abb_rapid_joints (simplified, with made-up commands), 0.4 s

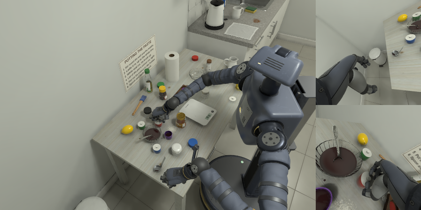R joints 38 38 -55 98 19 -73 63, 577 -207 782, 1 1 -100, 98 -21 1, 12, tips 17 28 105, 18 66 106, 7 44 70, -10 39 61, -22 40 55. L joints 65 77 -69 131 54 -67 54, 459 280 951, 0 -1 -100, -100 9 0, 66, tips 15 -6 125, 24 -88 126, 7 -87 125, -10 -40 66, -21 -40 59. Torso joints 677. Base. Camera 441 720 1957, 9 -67 -73, -100 -6 -7
T_ROB_R: MoveAbsJ [38.3,38.2,-55.2,98.2,19.3,-73.2,62.9], v10, fine, tool0;
T_ROB_R: g_MoveTo 12.0;
T_ROB_R: Set_thumb [17.1,28.0,104.6];
T_ROB_R: Set_index [17.7,65.9,105.9];
T_ROB_R: Set_middle [6.5,44.0,70.2];
T_ROB_R: Set_ring [-9.9,39.4,61.2];
T_ROB_R: Set_little [-21.6,40.3,54.8];
T_ROB_L: MoveAbsJ [64.6,76.7,-69.2,131.4,54.2,-67.2,54.5], v10, fine, tool0;
T_ROB_L: g_MoveTo 66.0;
T_ROB_L: Set_thumb [14.7,-6.3,124.7];
T_ROB_L: Set_index [24.2,-87.6,125.6];
T_ROB_L: Set_middle [6.7,-87.0,125.2];
T_ROB_L: Set_ring [-9.7,-40.0,66.1];
T_ROB_L: Set_little [-21.1,-39.5,59.3];
Set_torso [677.3];
Set_base [0.0,0.0,0.0];

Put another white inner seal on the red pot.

T_ROB_R: MoveAbsJ [39.4,38.8,-54.4,100.0,21.4,-76.3,61.8], v40, fine, tool0;
T_ROB_R: g_MoveTo 13.6;
T_ROB_R: Set_thumb [17.3,27.4,105.4];
T_ROB_R: Set_index [18.1,65.7,106.3];
T_ROB_R: Set_middle [6.5,43.7,71.8];
T_ROB_R: Set_ring [-9.9,40.4,65.0];
T_ROB_R: Set_little [-20.7,39.4,58.0];
T_ROB_L: MoveAbsJ [64.6,76.8,-69.1,131.5,54.2,-67.1,54.5], v10, fine, tool0;
T_ROB_L: g_MoveTo 66.2;
T_ROB_L: Set_thumb [14.8,-5.5,124.6];
T_ROB_L: Set_index [24.2,-87.8,125.6];
T_ROB_L: Set_ring [-9.8,-40.0,65.7];
T_ROB_L: Set_little [-21.6,-39.6,58.6];
Set_base [-0.2,0.0,0.0];
